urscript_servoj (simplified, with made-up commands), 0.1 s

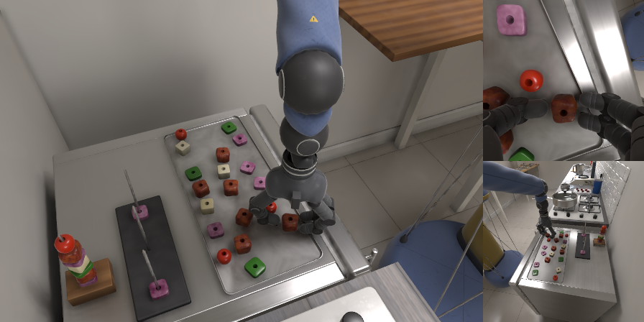R joints 93 21 -114 97 -67 -1 10, 745 -31 863, 1 0 -100, -91 41 0, 40, tips 0 -32 159, 15 30 160, -15 31 160. Torso joints 773. Camera 971 361 1548, -20 -64 -74, -95 31 -1
servoj([1.6192, 0.3598, -1.9825, 1.6970, -1.1729, -0.0144, 0.1741])
rq_move(188)
set_thumb([0.000, -0.032, 0.159])
set_index([0.015, 0.030, 0.160])
set_middle([-0.015, 0.031, 0.160])
set_torso([0.773])

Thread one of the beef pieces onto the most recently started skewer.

servoj([1.6190, 0.3609, -1.9828, 1.6973, -1.1721, -0.0157, 0.1735])
rq_move(191)
set_thumb([0.000, -0.028, 0.159])
set_index([0.015, 0.028, 0.160])
set_middle([-0.015, 0.029, 0.160])
